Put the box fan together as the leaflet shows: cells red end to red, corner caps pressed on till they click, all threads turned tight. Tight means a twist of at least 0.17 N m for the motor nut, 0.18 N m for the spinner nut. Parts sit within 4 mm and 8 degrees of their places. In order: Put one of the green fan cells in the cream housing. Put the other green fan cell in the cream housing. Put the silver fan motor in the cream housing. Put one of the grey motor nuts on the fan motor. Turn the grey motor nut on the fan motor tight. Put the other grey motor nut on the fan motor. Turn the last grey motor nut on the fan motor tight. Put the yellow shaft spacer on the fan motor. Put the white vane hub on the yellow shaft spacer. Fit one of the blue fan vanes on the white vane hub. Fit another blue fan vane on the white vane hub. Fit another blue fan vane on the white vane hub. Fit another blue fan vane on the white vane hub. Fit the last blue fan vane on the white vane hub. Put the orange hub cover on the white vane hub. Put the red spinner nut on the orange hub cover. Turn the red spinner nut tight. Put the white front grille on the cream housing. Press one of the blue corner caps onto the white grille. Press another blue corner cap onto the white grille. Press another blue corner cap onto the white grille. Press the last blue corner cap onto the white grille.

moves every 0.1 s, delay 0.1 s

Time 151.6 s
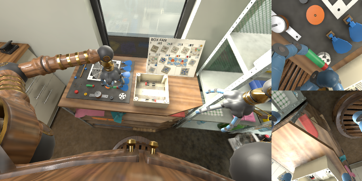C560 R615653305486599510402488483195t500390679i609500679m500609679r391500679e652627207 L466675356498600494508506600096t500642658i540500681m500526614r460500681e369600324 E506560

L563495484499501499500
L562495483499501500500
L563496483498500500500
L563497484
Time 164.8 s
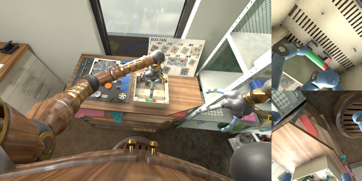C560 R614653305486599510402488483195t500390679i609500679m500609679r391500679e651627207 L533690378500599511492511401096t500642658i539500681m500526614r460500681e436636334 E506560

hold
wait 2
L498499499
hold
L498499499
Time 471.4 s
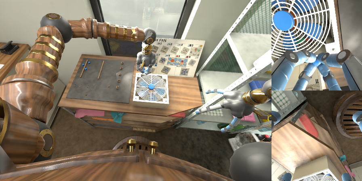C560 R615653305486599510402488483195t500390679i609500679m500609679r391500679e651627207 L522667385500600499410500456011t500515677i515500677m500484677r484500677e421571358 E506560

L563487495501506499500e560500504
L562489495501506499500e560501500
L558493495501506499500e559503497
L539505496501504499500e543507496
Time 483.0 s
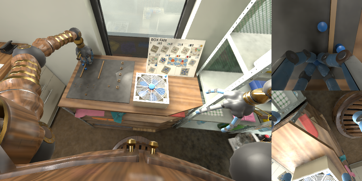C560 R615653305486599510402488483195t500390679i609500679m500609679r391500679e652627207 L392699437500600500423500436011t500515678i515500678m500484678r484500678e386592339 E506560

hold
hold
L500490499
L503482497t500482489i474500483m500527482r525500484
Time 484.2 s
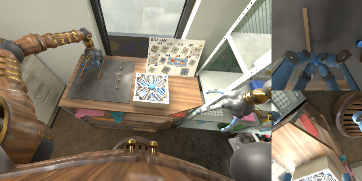C560 R615653305486599510402488483195t500390679i609500679m500609679r391500679e652628207 L421688418499600501420500440011t500515678i515500678m500484678r484500678e373580333 E506560

L552490464499504499500e506494506
L553490464499503499500
L552490465499503500500
L552490464499504500500e517498513
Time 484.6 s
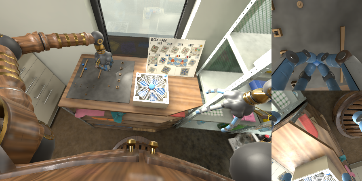C560 R615653305486599510402488483195t500390679i609500679m500609679r391500679e652628207 L444684403500600501416500445011t500515678i515500678m500484678r484500678e374576335 E506560

L552490464499504499500e519497514
L552491464499504499500t500483489i475499484m499527483e522500515
L552491465499503499500e524499516
L552490465499503499500
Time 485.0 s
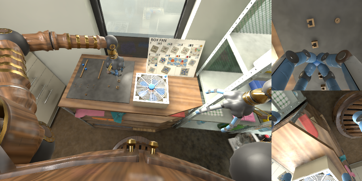C560 R615653305486599510402488483195t500390679i609500679m500609679r391500679e651628207 L468680387500600501413500450011t500515678i515500678m500484678r484500678e381575340 E506560

L552490464500504500500
L551490464500504500500e536503518
L551490464499503499500e539500518
L551490465499503499500
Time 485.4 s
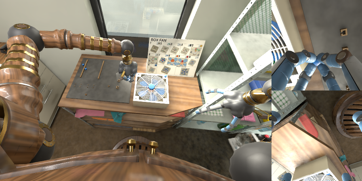C560 R615653305486599510402488483195t500390679i609500679m500609679r391500679e651628207 L492676372499600501411500455011t500515678i515500678m499484678r484500678e395575348 E506560

L551490465500504500500
L551490464500504500500e546504514
L551490464499504499500t500483489i474500483m500528481r525499483e549503512
L550491465499503499500e551502510
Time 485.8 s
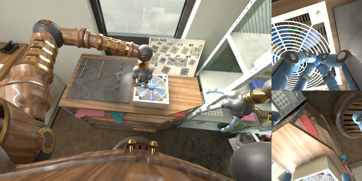C560 R615653305486599510402488483195t500390679i609500679m500609679r391500679e651628207 L515671357499600500409499459011t500515678i515500678m499484678r484500678e414576356 E506560

L550491465500503499500e554503507
L551490464500504499500e554501505
L549490464500504499500e555500502
L546491468500503500500
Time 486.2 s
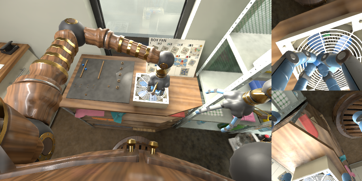C560 R614653305486599510402488483195t500390679i609500679m500609679r391500679e651628207 L539667341500600500407500464011t500515678i515500678m500484678r484500678e438576360 E506560

L533498477500502500500t500482489r526500482
L519506485
L508505492500501498500
hold
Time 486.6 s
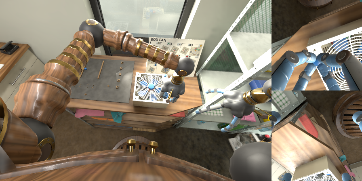C560 R614653305486598510402488483195t500390679i609500679m500609679r391500679e651627208 L554666331499600500405499467011t500515678i515500678m500484678r484500677e456577359 E506560

hold
hold
hold
hold
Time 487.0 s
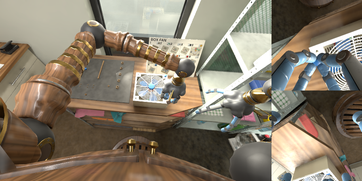C560 R614653305486599510402488483195t500390679i609500679m500609679r391500679e651627208 L555667330500600500405500468011t500515678i515500678m500484678r484500677e456578359 E506560

L498500499
hold
hold
hold
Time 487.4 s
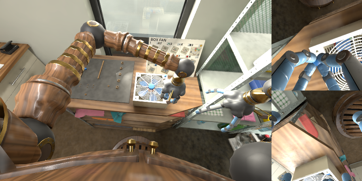C560 R614653305486598510402488483195t500390679i609500679m500609679r391500679e651627208 L555667330500600500405500468011t500515678i515500678m500484678r484500677e456578359 E506560

L498512500
L498523500e502511498
L498520499
L499512499
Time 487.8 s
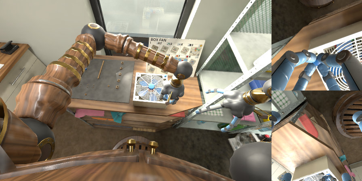C560 R614653305486598510402488483195t500390679i609500679m500609679r391500679e651628208 L555672331500600500405500468011t500515678i515500678m500484678r484500677e456581358 E506560

L499509499t500483490i474499483m499529481
L499508499
L498509499
L498509499
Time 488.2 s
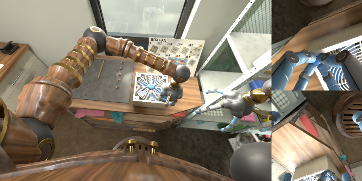C560 R614653305486598510402488483195t500390679i609500679m500609679r391500679e651628208 L555678331500600500405500468011t500515678i515500678m500484678r484500677e456584358 E506560

L498508500
Lt500482489i473500482m500527482r525500484
hold
hold
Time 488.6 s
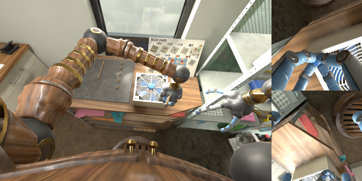C560 R614653305486598510402488483195t500390679i609500679m500609679r391500679e651628208 L555678331501600500405501468011t500515678i515500678m500484678r484500677e457585358 E506560

hold
L498502499
L498497499
L498497499
hold
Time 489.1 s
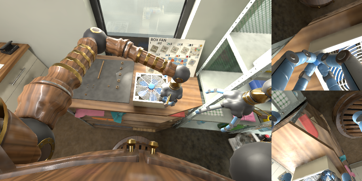C560 R614653305486598510402488483195t500390679i609500679m500609679r391500679e651628208 L555678330500600500405500468011t500515678i515500678m500484678r484500677e456584358 E506560

hold
Lt500491495i486500492m500515492r513500492
Lt500501500i499500500m500501500r501500500
L499497500i501500500m500499500r499500500
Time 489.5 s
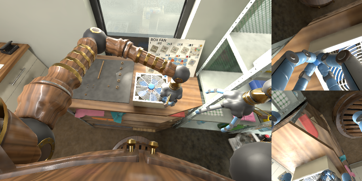C560 R614653305486599510402488483195t500390679i609500679m500609679r391500679e651628208 L555678330500600500405500468012t500516678i515500678m500484679r484500678e456584358 E506560

Lt500501499i501500499m500499499r499500499
Lt500501499i501500499m500499499r498500499
Lt500502500i502500499m500498499r497500500
Lt500506501i506500500m500494500r494500501
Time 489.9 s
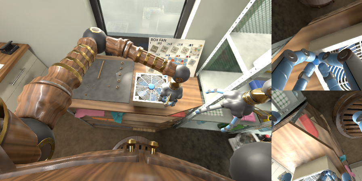C560 R614653305486598510402488483195t500390679i609500679m500609679r391500679e651628208 L555677331500600500405500468017t500518678i519500679m500481678r481500677e456584358 E506560

Li506500500
hold
Lt500502500
hold
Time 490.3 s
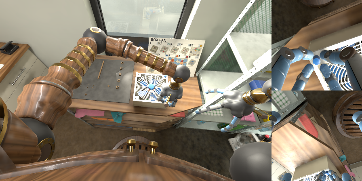C560 R614653305486598510402488483195t500390679i609500679m500609679r391500679e651628208 L555677331500600500405500468029t500524679i524500678m500476679r476500678e456584358 E506560

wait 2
Lr499500500
L499495499e501494501
L499487499
L499480499
L498476499
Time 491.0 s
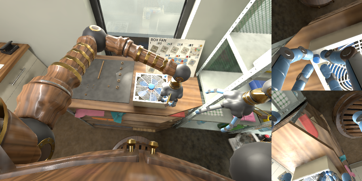C560 R614653305486598510402488483195t500390679i609500679m500609679r391500679e651628207 L555675331501600500405501468029t500525679i525500678m500476679r475500678e456582358 E506560

L499480499
L499491499
hold
hold
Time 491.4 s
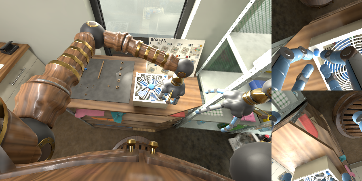C560 R614653305486598510402488483195t500390679i609500679m500609679r391500679e651628208 L555667331501600500405501468029t500525679i525500678m500476679r475500678e455578359 E506560

Lt500507498
hold
Lt500509500
Lt500512502
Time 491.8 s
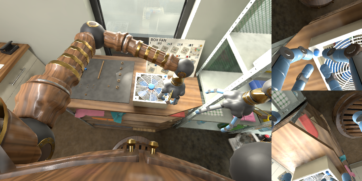C560 R614653305486598510402488483195t500390679i609500679m500609679r391500679e651628208 L555667331500600500405500468036t500531677i525500678m500476679r475500678e455578359 E506560

hold
hold
Lt500502500
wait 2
L484501507500501500500e486497502
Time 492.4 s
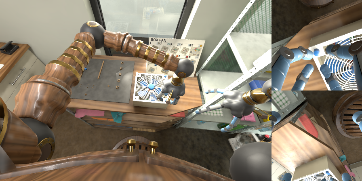C560 R614653305486598510402488483195t500390679i609500679m500609679r391500679e651628207 L555667331500600500405500468047t500542679i525500678m500476679r475500678e455578359 E506560

L467503516500502500500e468496503
L453504524500503500500e453498502
L445505528500504500500e444497500
L441505530500505500500e441494497
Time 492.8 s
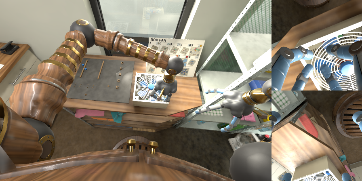C560 R614653305486598510402488483195t500390679i609500679m500609679r391500679e650628208 L542669337500600500404500471047t500542679i525500678m500476679r475500678e442577360 E506560

L441505530500504500500e442493493
L442505530500504500500e444495489
L442506530500504501500e448494487
L442506529500504501500e451492485
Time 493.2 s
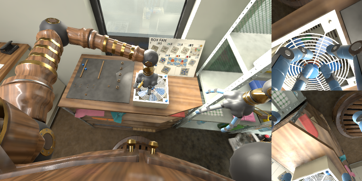C560 R614653305486598510402488483195t500390679i609500679m500609679r391500679e651628207 L516672351501600500403501478047t500542679i525500678m500476679r475500678e415575356 E506560

L441506530500504501500e450492482
L441505530500504500500e455494480
L441505530500504500500e458493479
L442506530500504501500
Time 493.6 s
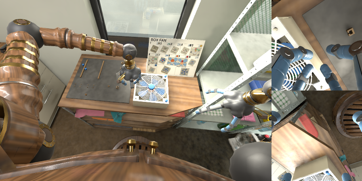C560 R615653305486598510402488483195t500390679i609500679m500609679r391500679e651628207 L490674364501600500401501484047t500542679i525500678m500476679r475500678e392571347 E506560

L442506530500504501500
L442505530501504500500e468495478
L441506530501504500500e473494480
L441506530501504501500e476496481
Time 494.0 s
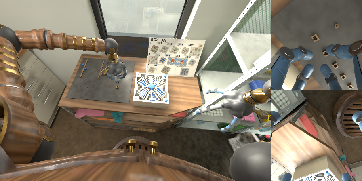C560 R615653305486598510402488483195t500390679i609500679m500609679r391500679e651628207 L465677378501600500400501491047t500542679i525500678m500476679r475500678e376569337 E506560

L442505530500504500500e478501481
L442505530500504500500e483503484
L442506530501505501500e487504487
L442506530501505501500e489503489
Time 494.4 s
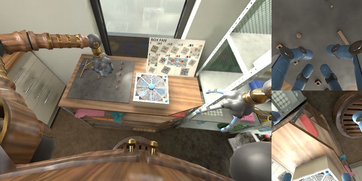C560 R615654305486598510402488483195t500390679i609500679m500609679r391500679e651628207 L438681392501600499400501498047t500542679i525500678m500476679r475500678e366569328 E506560

L442506529501504501500e492505492
L443505530501504501500e494507493
L443504530501504500500e498509497
L444505529501504500500e501511500
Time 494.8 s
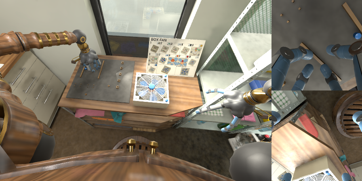C560 R615652305486599510402488483195t500390679i609500679m500609679r391500679e652627207 L412682405500600499400500505047t500542679i525500678m500476679r475500678e362570324 E506560

L448506527501503501500e505512504
L461510520501502501500e507513506
L477512512501502501500
L491508504
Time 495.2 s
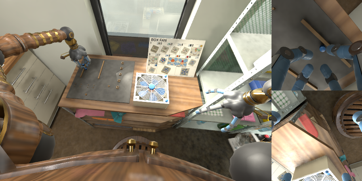C560 R615653305486599510402488483195t500390679i609500679m500609679r391500679e652628207 L390686417501600499401501510047t500542679i525500678m500476679r475500678e363576324 E506560

L499501500
hold
hold
hold
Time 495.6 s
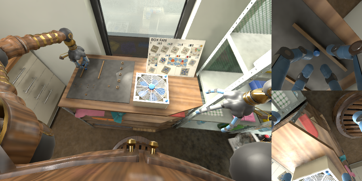C560 R615653305486599510402488483195t500390679i609500679m500609679r391500679e652628207 L387688418500600500401500511047t500542679i525500678m500476679r475500678e363578324 E506560

hold
L501499500
L502499500
hold
hold
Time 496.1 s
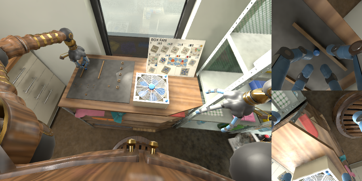C560 R615653305486599510402488483195t500390679i609500679m500609679r391500679e652628207 L388688418500600500401500511047t500542679i525500678m500476679r475500678e364578325 E506560

hold
L500510499
L500520498
L501521498
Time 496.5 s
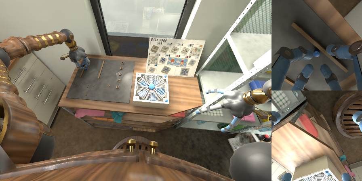C560 R615653305486599510402488483195t500390679i609500679m500609679r391500679e652628207 L388692418500600500401500511047t500542679i525500678m500476679r475500678e364579325 E506560

L500516500
L500512499
L500508498
L500504498e503501502
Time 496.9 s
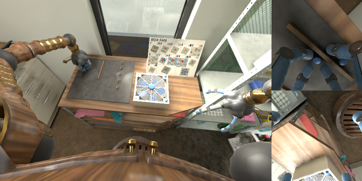C560 R615653305486599510402488483195t500390679i609500679m500609679r391500679e652628207 L388699418500600500401500511047t500542679i525500678m500476679r475500678e366585325 E506560

hold
hold
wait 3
L499499499
Lt500499499
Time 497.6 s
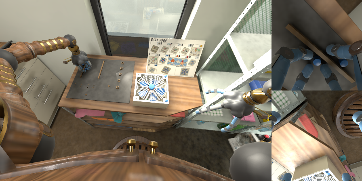C560 R615653305486599510402488483195t500390679i609500679m500609679r391500679e652628207 L388700418500600500401500511047t500542679i525500678m500476679r475500678e366585326 E506560

Lt500499500
Lt500501500
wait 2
Li495500500r505500500
hold
Li495500500r505500500
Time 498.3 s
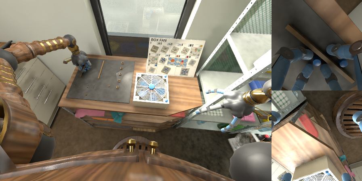C560 R615653305486599510402488483195t500390679i609500679m500609679r391500679e652628207 L387700418500600500401500511047t500543679i524500679m500476679r476500679e366585326 E506560

Li495500500r505500500
Li495500499r505500499
Li495500500r505500500
Li495500499r505500499
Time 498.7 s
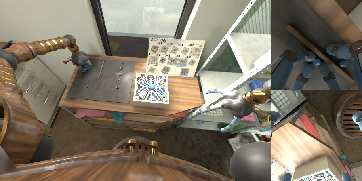C560 R615653305486599510402488483195t500390679i609500679m500609679r391500679e652628207 L387700418500600500401500511047t500543679i518500679m500476679r482500679e366585326 E506560

Li495500499r505500499
Li495499499r505500499
Li494499499r506500499
Li493499498r507500498
Li492499496r508500496
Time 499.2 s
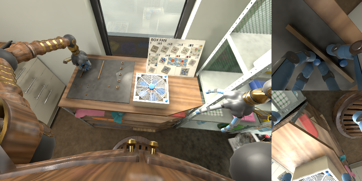C560 R615653305486599510402488483195t500390679i609500679m500609679r391500679e652628207 L387699418500600500401500511047t500542678i517500680m500476679r483500680e366585326 E506560

L500500499
L500493499
L502485499
L514487498
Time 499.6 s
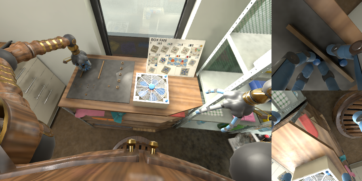C560 R615653305486599510402488483195t500390679i609500679m500609679r391500679e652628207 L388698418500600500401500511047t500543678i516499680m500476679r483500680e366584325 E506560

L527495496e506496507
L528503496e509500509
L522507498e510504509
L513509498
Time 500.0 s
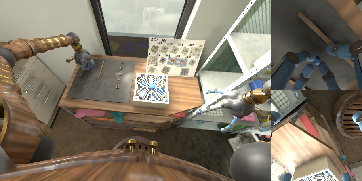C560 R615653305486599510402488483195t500390679i609500679m500609679r391500679e652628207 L396696417500600500401500511047t500543678i516499680m500476679r484500680e367581327 E506560

L503507498
L499503499
hold
hold
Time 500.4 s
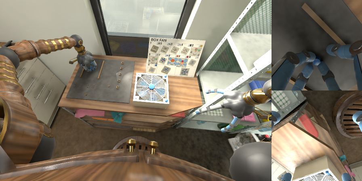C560 R615653305486599510402488483195t500390679i609500679m500609679r391500679e652628207 L400699417500600500401500511047t500543678i516499680m500476679r484500680e368583328 E506560

hold
Lt500494503i505500500r495500500
hold
Lt500492501i505500500r495500500
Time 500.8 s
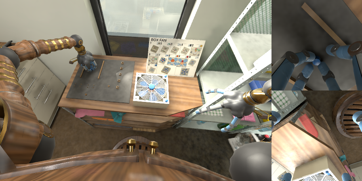C560 R615653305486599510402488483195t500390679i609500679m500609679r391500679e652628207 L400699417500600500401500511044t500540681i518499680m500476679r482500680e368583328 E506560

Lt500489499i504500501r496500501
Lt500487497i502500500r498500500
Lt500491498i502501499r498500499
Lt500497499
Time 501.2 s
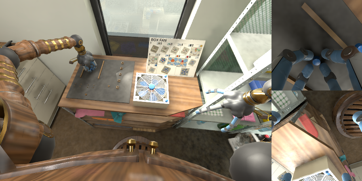C560 R615653305486599510402488483195t500390679i609500679m500609679r391500679e652628207 L400699417500600500401500511030t500526679i522499680m500476679r478500680e368583328 E506560

hold
Li501500500r499500500
Li501500500r499500500
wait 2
Lt500495500i493500499m500505500r507500499
Lt500489500i489500499m500511500r511500499
Lt500497499i495500498m500504499r505500498
